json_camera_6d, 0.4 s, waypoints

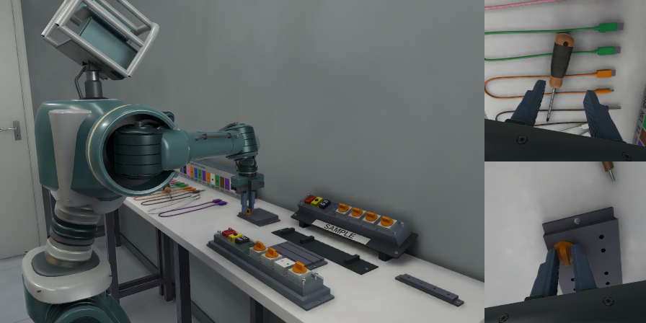R 20 164 1314, 1 98 18, 83 -11 55, 18. L -325 21 1665, 3 98 19, 95 -8 30, 50. Base. Camera 1288, -1 -98 -18
{"right": {"position": [0.020, 0.164, 1.314], "rotation": [-0.563, -0.145, 0.814, 0.826, -0.114, 0.551], "gripper": 0.018}, "left": {"position": [-0.325, 0.021, 1.665], "rotation": [-0.310, -0.168, 0.936, 0.950, -0.081, 0.300], "gripper": 0.050}, "base": [0.000, 0.000, 0.000]}

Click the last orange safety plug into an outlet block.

{"right": {"position": [0.020, 0.164, 1.314], "rotation": [-0.563, -0.145, 0.814, 0.826, -0.114, 0.551], "gripper": 0.000}, "left": {"position": [-0.325, 0.021, 1.665], "rotation": [-0.308, -0.170, 0.936, 0.951, -0.082, 0.298], "gripper": 0.050}, "base": [0.000, 0.000, 0.000]}
